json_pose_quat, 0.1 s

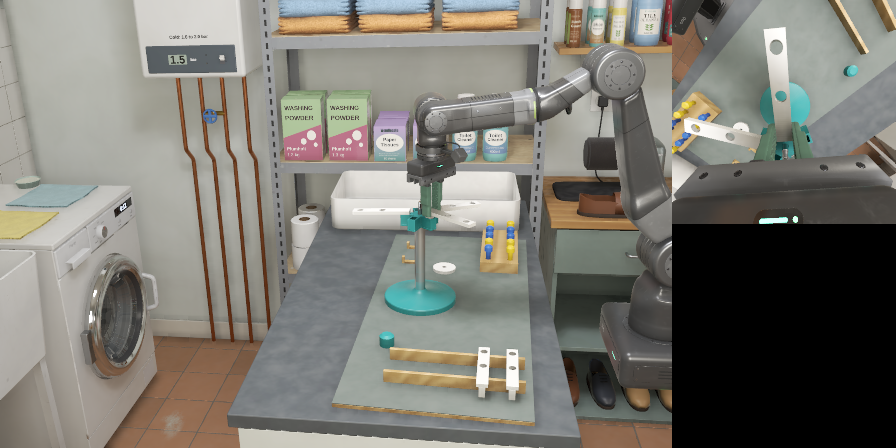R 581 -7 248, 0 -1 -100, 66 75 -1, 21. Base. Camera 544 1570 819, 15 -92 -36, -99 -14 -4
{"arm": {"position": [0.581, -0.007, 0.248], "rotation": [0.000, -0.351, -0.936, 0.003], "gripper": 0.021}, "base": [0.000, 0.000, 0.000]}

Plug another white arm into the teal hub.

{"arm": {"position": [0.580, -0.007, 0.243], "rotation": [-0.003, -0.351, -0.936, 0.004], "gripper": 0.000}}
